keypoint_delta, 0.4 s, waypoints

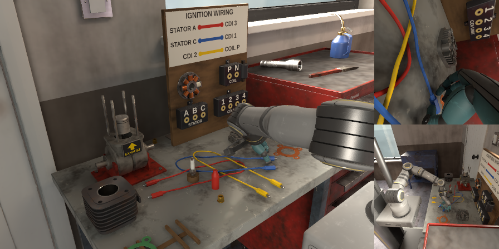R 213 438 751, 50 86 -4, 8 0 100, 12, tips 14 22 91, 14 57 91, 5 37 62. Base. Camera 440, -2 39 92, 100 5 0

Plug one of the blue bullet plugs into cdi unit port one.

R500501500501500495501500504t500500500i499500500m500500499 B500500500
